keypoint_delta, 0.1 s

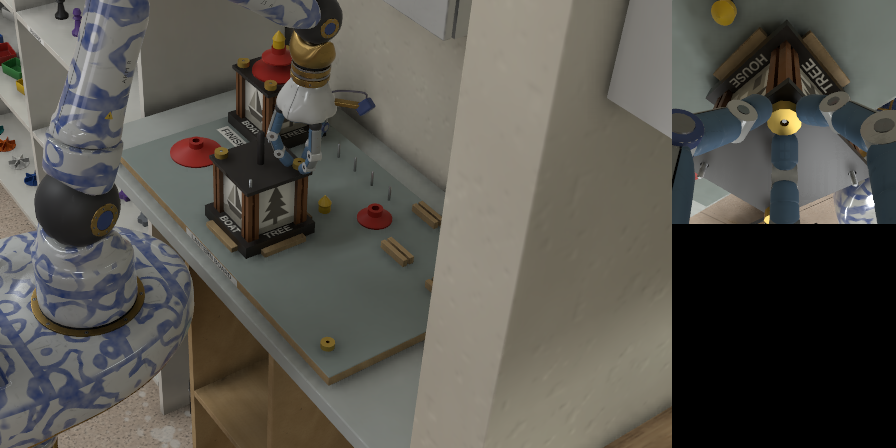R -4 1012 1451, -6 100 1, -59 -3 -81, 19, tips 0 -17 147, 15 9 147, -15 9 148. Base. Camera 1173, 3 62 79, 100 -5 0

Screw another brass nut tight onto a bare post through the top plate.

R501495500485498511517500488t500499499i501500499m499501499 B500500500
